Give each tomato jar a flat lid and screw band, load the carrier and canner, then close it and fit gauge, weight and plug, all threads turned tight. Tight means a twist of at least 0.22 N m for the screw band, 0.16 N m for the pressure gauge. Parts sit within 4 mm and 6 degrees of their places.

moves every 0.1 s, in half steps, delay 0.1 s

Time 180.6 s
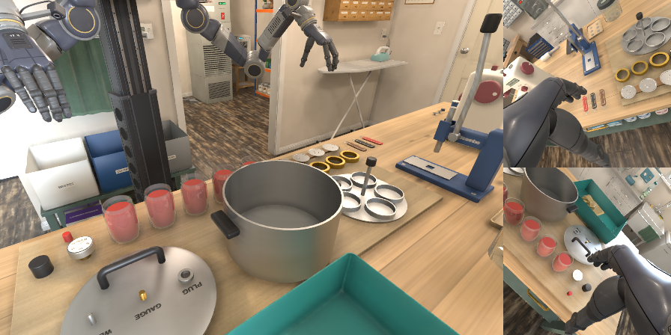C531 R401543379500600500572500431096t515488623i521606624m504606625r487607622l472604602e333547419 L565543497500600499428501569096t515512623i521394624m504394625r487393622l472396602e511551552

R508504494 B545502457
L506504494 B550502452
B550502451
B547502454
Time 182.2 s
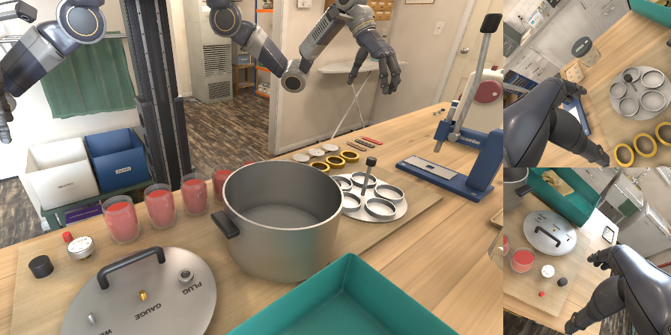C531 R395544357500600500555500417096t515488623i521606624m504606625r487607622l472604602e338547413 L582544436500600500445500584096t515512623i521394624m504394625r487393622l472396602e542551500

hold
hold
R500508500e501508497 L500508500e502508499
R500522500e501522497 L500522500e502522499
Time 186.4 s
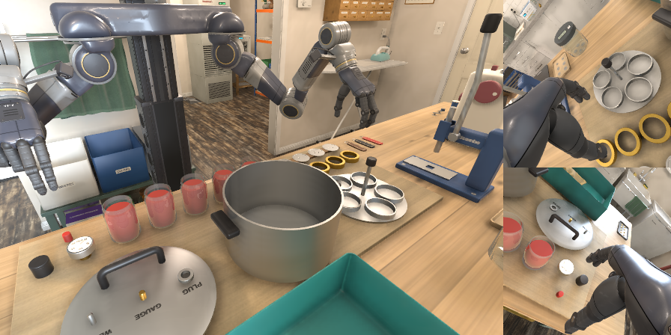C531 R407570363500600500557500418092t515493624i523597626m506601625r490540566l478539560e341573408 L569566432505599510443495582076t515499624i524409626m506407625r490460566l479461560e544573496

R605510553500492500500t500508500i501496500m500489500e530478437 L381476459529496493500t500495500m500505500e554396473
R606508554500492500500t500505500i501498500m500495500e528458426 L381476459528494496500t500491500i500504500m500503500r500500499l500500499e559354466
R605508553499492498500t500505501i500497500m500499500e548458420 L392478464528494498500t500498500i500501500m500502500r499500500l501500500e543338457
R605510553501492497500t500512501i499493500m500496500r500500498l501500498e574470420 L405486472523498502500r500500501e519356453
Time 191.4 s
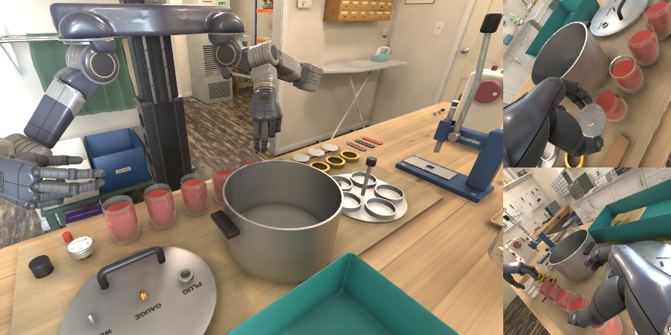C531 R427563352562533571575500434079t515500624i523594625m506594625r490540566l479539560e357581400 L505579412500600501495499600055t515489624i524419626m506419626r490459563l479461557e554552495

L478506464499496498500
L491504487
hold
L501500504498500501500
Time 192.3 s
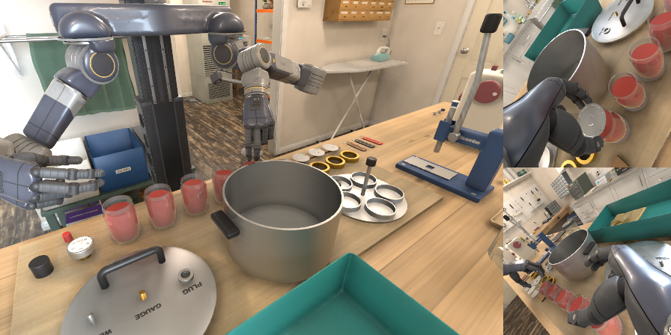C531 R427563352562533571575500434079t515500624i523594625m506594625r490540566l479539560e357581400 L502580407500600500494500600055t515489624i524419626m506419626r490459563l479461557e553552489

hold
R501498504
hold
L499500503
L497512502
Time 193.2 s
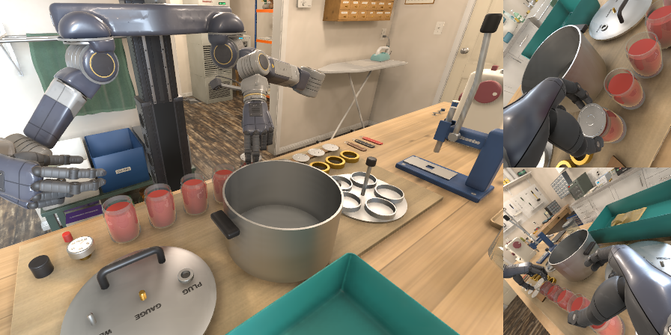C531 R427563352562533571575500434079t515500624i523594625m506594625r490540566l479539560e357581400 L502586407500600500493500600055t515489624i524419626m506419626r490459563l479461557e552555490

L501502502500498500500t500501500i500499500m500499500l500500501
L501490502t500502500i500497500m500498500l500500501
L499478503500498500500t500501500i500499500m500499500
L512468504500496500500t500501500i500499500m500499500
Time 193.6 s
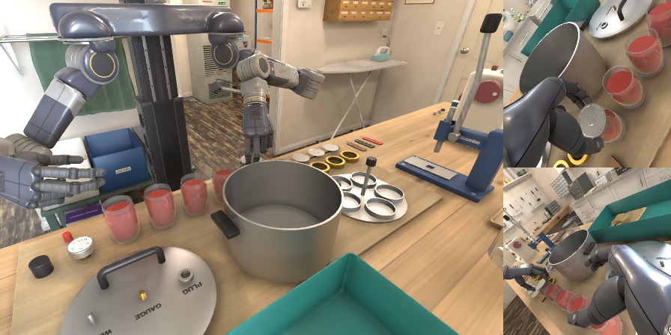C531 R427563352562533571575500434079t515500624i523594625m506594625r490540566l479539560e357581400 L502585407500600500492500600058t515491624i524418626m506418626r490459563l478461557e552555489

L529464507500490500500t500508500i500491500m500490500r500500502l500500501e509476511
L557494513500484500500t500507500m500491500e507494539
L578534516500478500500l501500501e499522560
L580562516500476500500r500501501l501500501e492538563
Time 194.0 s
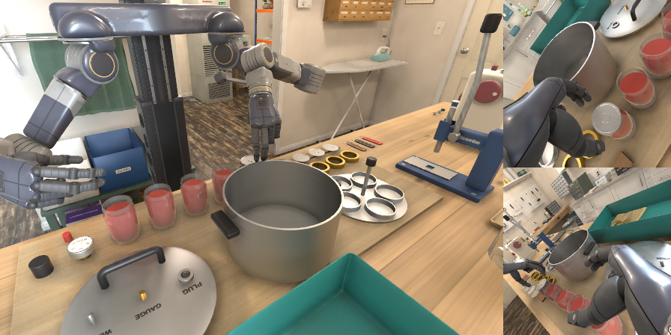C531 R427563352562533571575500434079t515500624i523594625m506594625r490540566l479539560e357581400 L511582409500600500483500599072t515497624i524410626m506410626r490459564l478461558e553554496

L570570516500480500500r500501501e486540558
L552560513500484500500r500501501l500500501e487534545
L536544510499488498500e488524529
L518524505499494498500
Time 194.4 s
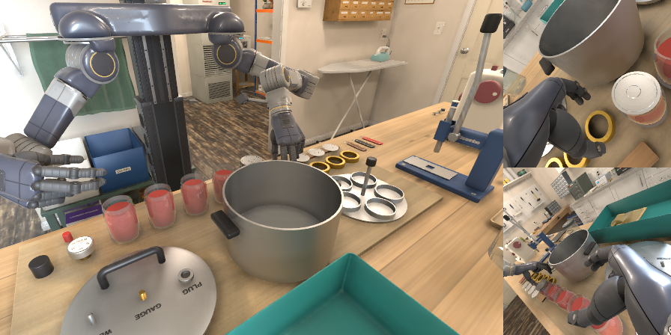C531 R427563352562534571575500434079t515500624i523594625m506594625r490540566l479539560e357581400 L525596411500600501469499595074t515498624i524409626m506409626r490460566l479461559e550561507

L507508503
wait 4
L498498501
hold
L498498501
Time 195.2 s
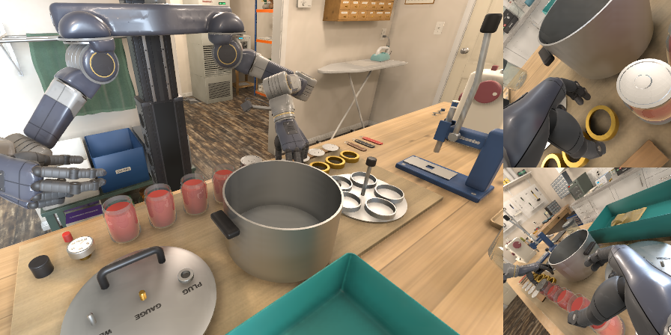C531 R427563352562533571575500434079t515500624i523594625m506594625r490540566l479539560e357581400 L526598411500600500468500595074t515498624i524409626m506409626r490460566l479461560e550562507

hold
hold
L499514503
L499530503
L499534503
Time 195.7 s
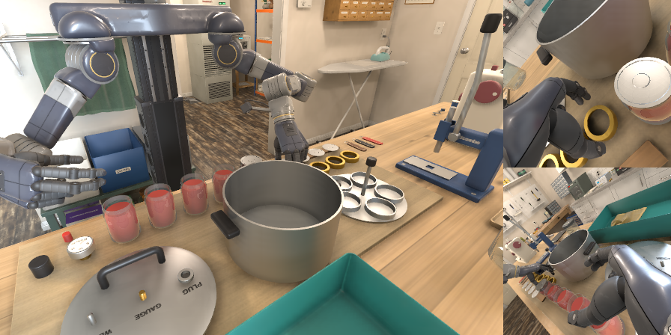C531 R427563352562534571575500434079t515500624i523594625m506594625r490540566l479539560e357581400 L526601411500600500468500595074t515498624i524409626m506409626r490460566l479461560e549564508

L501530504t500495500i500503500m500504500
L501522502t500488500i500511500m500512500
L499516503t500488500
Lt500490500i500510500m500505500
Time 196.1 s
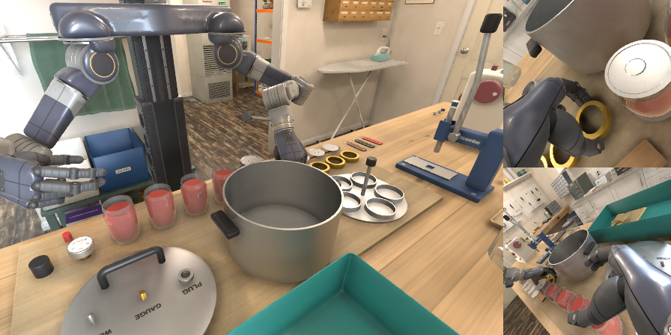C531 R427563352562534571575500434079t515500624i523594625m506594625r490540566l479539560e357581400 L526606411500600500468500595060t515491624i524416626m506417626r490460566l479461560e547567509

L499502503t500495500i499499500m500501499
Lt501487499i499502499m500505498r500499498l500500498
Lt502478498i499507499m500509498r500500497
Li499510499m500511498l501500497
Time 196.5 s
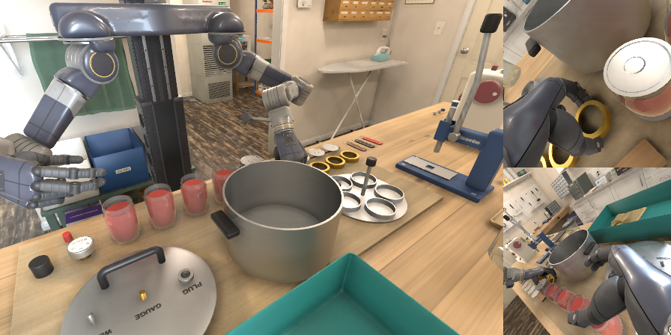C531 R427563352562533571575500434079t515500624i523594625m506594625r490540566l479539560e357581400 L526607411500600500468500595059t515489624i524416625m506416625r490460564l479461558e547567509

L499496503t501477497i499512499m500513498r500500497
L498472501t501478497r500500497l501499497e510484493
L498440501498498501500r500500497e517468486
L493412500500494500500r500500497l500500498e524456472
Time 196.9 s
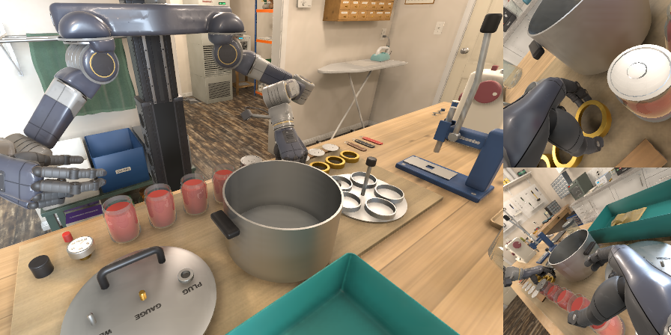C531 R427563352562533571575500434079t515500624i523594625m506594625r490540566l479539560e357581400 L526600411500600500467500594058t515489624i524416625m506417625r490460561l479460555e549563508

L483398499500490500500r500500497l500500498e524452457
L463404496500480500500e520450429
L444422492500466500500r499499498l500499498e513448400
L422456487500452500500
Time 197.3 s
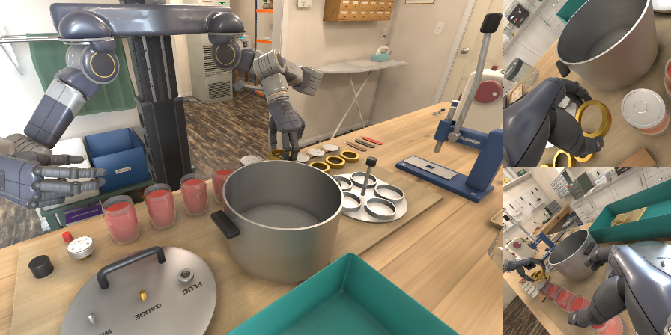C531 R427563353562534571575500434079t515500624i523594625m506594625r490540566l479539560e357581400 L518581410499600500453500588058t515489624i524416625m506417625r490460558l479460553e553552493

L412484487499444498500e472466350
L426504489499452498500r500499499l500499499e468462377
L450512493499466498500e474464418
L476510499e486478461
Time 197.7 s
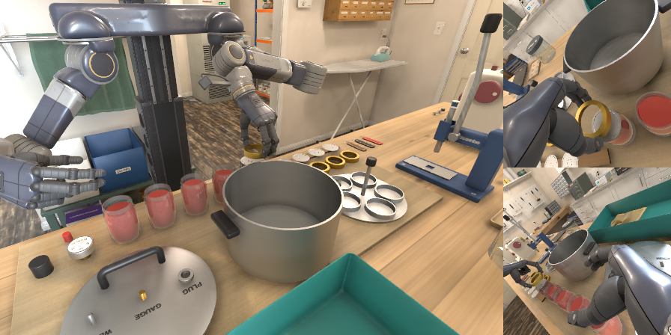C531 R427563352562533571575500434079t515500624i523594625m506594625r490540566l479539560e357581400 L503580407501600500426501567058t515489624i524416625m506417625r490459556l478458551e548545467

L495504503501496502500r500498499
hold
hold
hold
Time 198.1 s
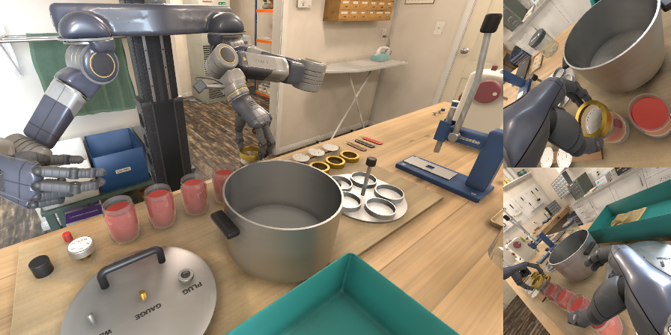C531 R427563352562534571575500434079t515500624i523594625m506594625r490540566l479539560e357581400 L502581408500600500425500566058t515489624i524416625m506417625r490457556l478458551e547544466

hold
L491504508488500486500e496474486
L486510514479500473500e489446469
L487510513482500473500e483448463
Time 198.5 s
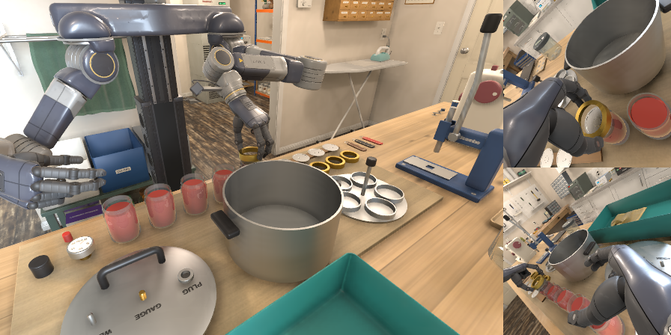C531 R427563352562533571575500434079t515500624i523594625m506594625r490540566l479539560e357581400 L501582409510599493425512565058t515489624i524416625m506417625r490457556l478458551e546538463

L494510506489498483500e488468474
L503508501e493480490
L509504496501500502500e503480505
Re500500500 L511504495511500512500e512478518
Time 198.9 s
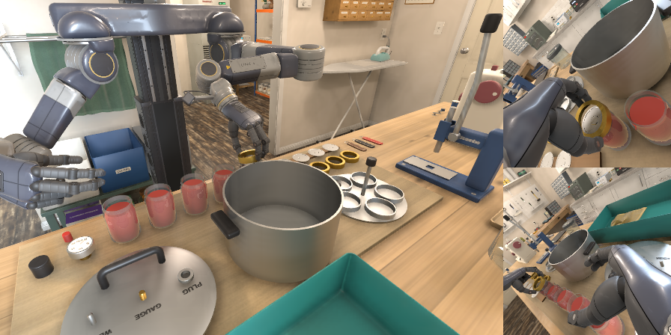C531 R427563352562533571575500434079t515500624i523594625m506594625r490540566l479539560e357581400 L501584408517598489426520564058t515489624i524416625m506417625r490457556l478458551e545532460

L508506497518500519500e516490523
L506508498516500521500e517504525
Re499500496 L504510499515500519500e513510523
L503510501506498513500
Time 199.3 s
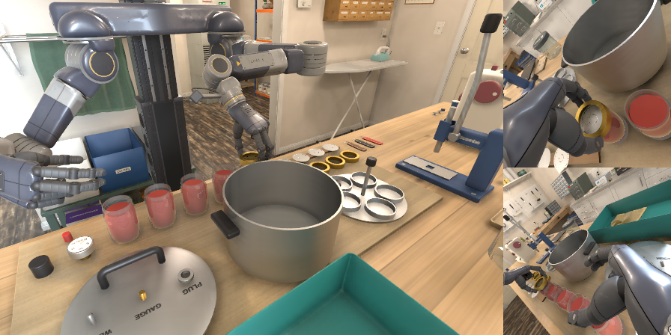C531 R427563352562533571575500434079t515500624i523594625m506594625r490540566l479539560e357581400 L502586408503600501424501565058t515489624i524416625m506417625r490457556l478458551e548532465

L499506503497494507500
L499504506
hold
hold
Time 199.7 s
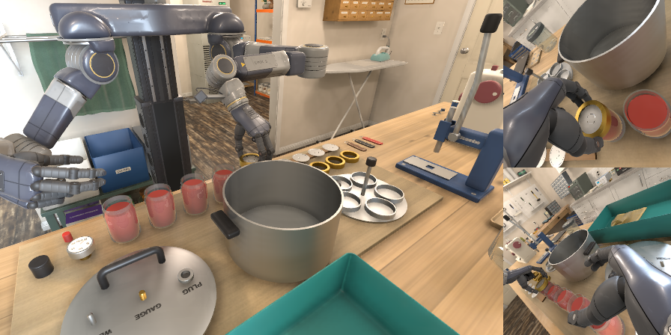C531 R427563352562533571575500434079t515500624i523594625m506594625r490540566l479539560e357581400 L502587408500600500422500563058t515489624i524416625m506417625r490457556l478458551e548533466

hold
L501506502500546500500t501472495i498514499m501515497
L502510503500594500500t502470494m501516497e540492603
L502510506500604500500i498514499e541490619
L502512506500598500500m500516497e526492603
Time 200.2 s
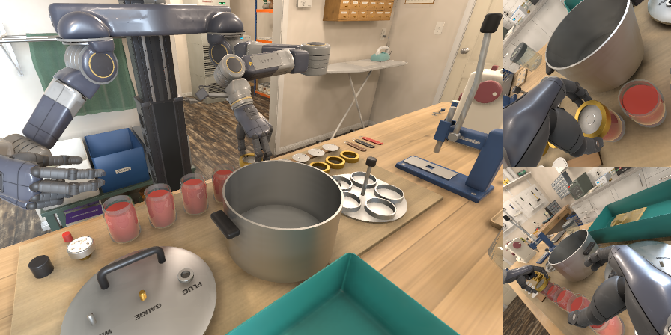C531 R427563352562533571575500434079t515500624i523594625m506594625r490540566l479539560e357581400 L502587407500600500456500590057t515489624i524416625m506417625r490457556l478458551e554531482

Re502498499 L501512504501590502500e514480582
Re502502499 L502510506501580502500e507478558
L502508506500574500500
L502504503500562500500t501482498i499509500m501510499
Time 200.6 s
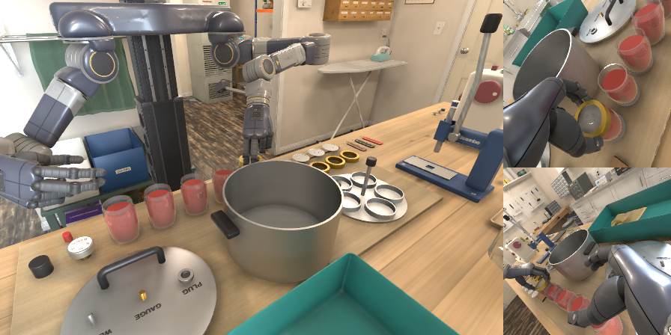C531 R427563352562533571575500434079t515500624i523594625m506594625r490540566l479539560e357581400 L502587407500600500519500598057t515488624i524416625m506417625r490457556l478458551e556527495

L502504503501532502500t500497500i500502500m500502500
L501504504501496502500t500501500i500499500m500499500e501512502
Re501500497 L499504506500460500500t500502500i500498500m500498500e500540493
L499502503499436498500t500503500i500497500m500497500e497574481
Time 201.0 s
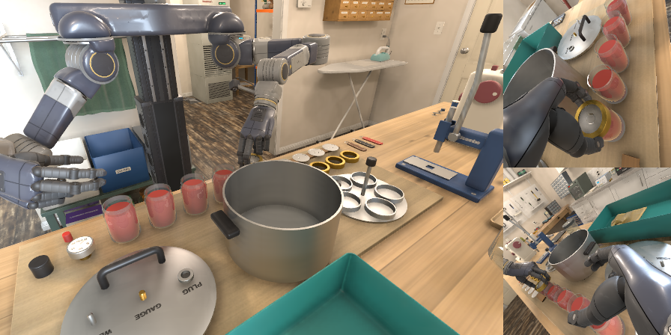C531 R427563352562534571575500434079t515500624i523594625m506594625r490540566l479539560e357582400 L502587408499600500531500595061t515490624i524414625m506415625r490457556l478458551e557532496

L501498502499420498500t500508500i500494500m500495500r500501501l500501501e486602457
L501498502499408498500t500511500i499490500m500490500r500501502l500500503e477584426
L498498501499398498500t500494500i499506500m501506500r500503510l501502508
L497496499499392498500t500488500i499512500m501512500
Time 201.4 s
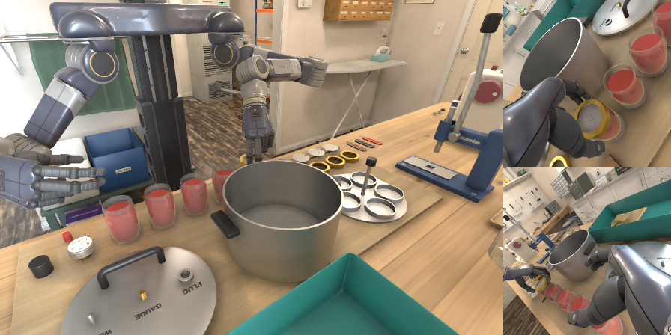C531 R428563353562534571575500434079t515500624i523594625m506594625r490540566l479539560e357581400 L502588408499600500469500595077t515499624i524406625m506407625r490458557l478459553e552548482

L497496499499400498500t500488500i500511500m500512500r500501507e454508384
L498498501501440497500t500501500i500499500m500500499
L499498503501478497500t502489500i500503500m500503499r500499499l500500499
Lt503477497i499508499m500509498r500500497l500500497
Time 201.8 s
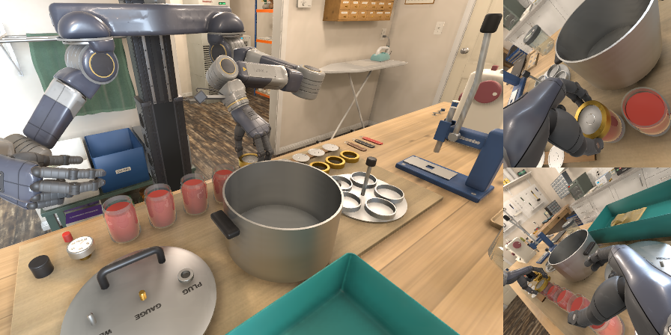C531 R427563352562533571575500434079t515500624i523594625m506594625r490540566l479539560e357581400 L501587407500600500422500563061t514492625i524415626m506416625r490460566l479461559e546550466

Lt503470495i499513499m500513498
Lt502473495i499513499r500500497l501500498
L501500502500512500500t501471494i499517498m500516497r500500497l501499498
L501504502500554500500l501499498
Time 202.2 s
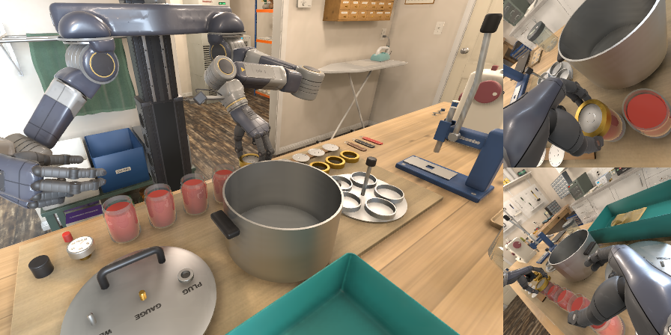C531 R427563352562533571575500434079t515500624i523594625m506594625r490540566l479539560e357581400 L501587408500600500423500563057t516488624i524416625m506417625r490460562l479460556e546549467

L502510503501594502500r500500497l500500498e546488609
L500512507501608502500l500500498e541488622
L500512507503606501500r500499497l500500498e528482606
L499510506503596501500e517478580
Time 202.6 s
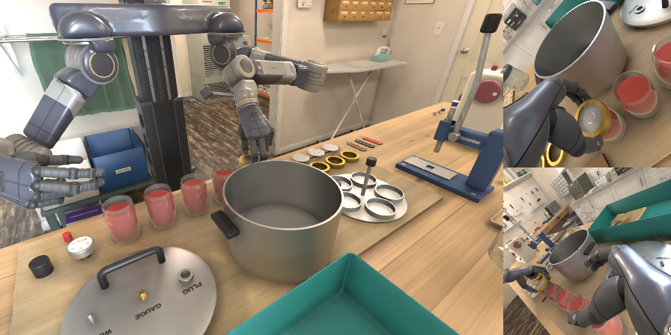C531 R427563353562534571575500434079t515500624i523594625m506594625r490540566l479539560e357581400 L502588407500600499478501598057t515488624i524416625m507417625r490460559l479460553e554546489

L499508506501588502500l500499498e509486557
L500504507502576503500t501479497i499512499m500511498l500499499e503494529
L500502507501544502500t501494500i500503500m500503500l500500501
L499500506501504502500t500501500i500499500m500499500r500500501e498510501
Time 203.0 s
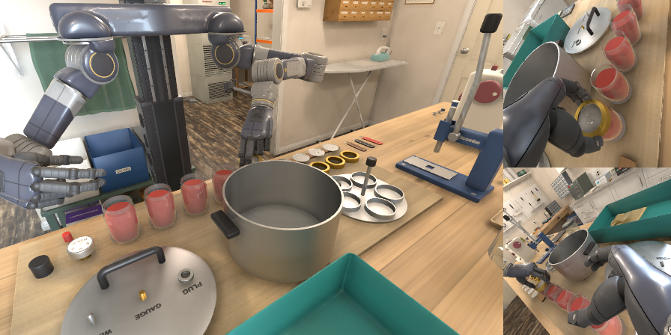C531 R427563352562533571575500434079t515500624i523594625m506594625r490540566l479539560e357582400 L502587407500600500536500593057t515488624i524416625m507417625r491459557l479459552e556543497

L499500506501460502500t500502500i500498500m500498500e488552489
L499500506500426500500t500503500i500497500m500497500e480574470
L499500503500408500500t501504500i500496500m500496500
L500498500499400498500t500512500i500489500m500488500r500501503l500500502
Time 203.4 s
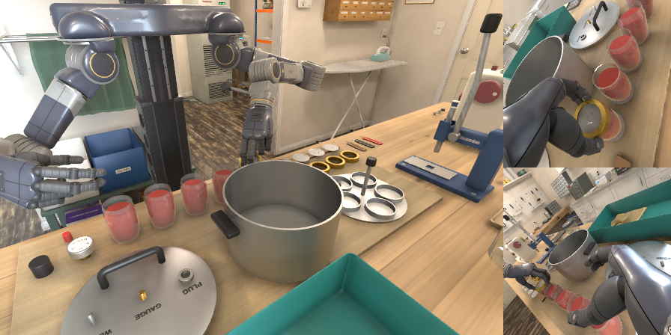C531 R427563353562534571575500434079t515500624i523594625m506594625r490540566l479539560e357582400 L502588408499600500502500600064t515492624i524412625m507413625r491459558l478459553e553554491

L499498498499394498500t500495500i499508500m500508500r499501508l500502507
L497498499499390498500t500488500i499513500m500512500
L498496501499408498500t500489500i500512500m500512500e455508396
L498496501499452498500t500498500i500499500m499500500
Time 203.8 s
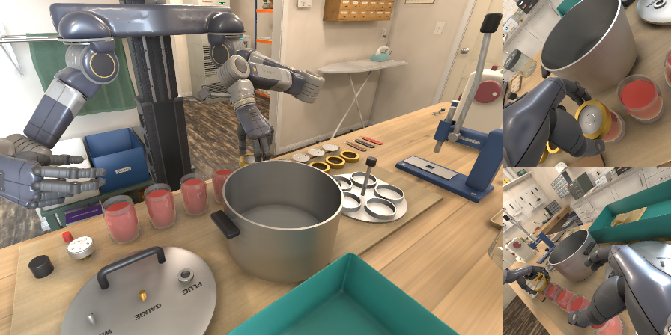C531 R427563352562534571575500434079t515500624i523594625m506594625r490540566l479539560e357581400 L502588408499600500431500573060t515492625i524417625m507417626r490460566l478461559e545556469

Lt501486499i499505500m499504499r500499498l501499498
Lt502475497i499510499m500510498r500500497
L501498504t502471496i499514499m500513497l501499497
Lt502471494i499517498m500516496r500500497l501500497
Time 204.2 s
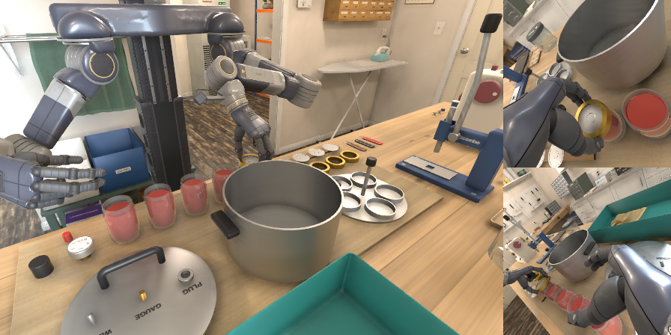C531 R427563352562534571575500434079t515500624i523594625m506594625r490540566l479539560e357581400 L502588408500600499423500563058t515489625i524416625m506417625r490460564l479460558e544556467

L499500503500520500500t501471494r500500497e516482521
L501506502500566500500i498517498r500500497l500500498
L501510504503598501500r500500497l500500498e547484610
L500510507503604501500e538490614
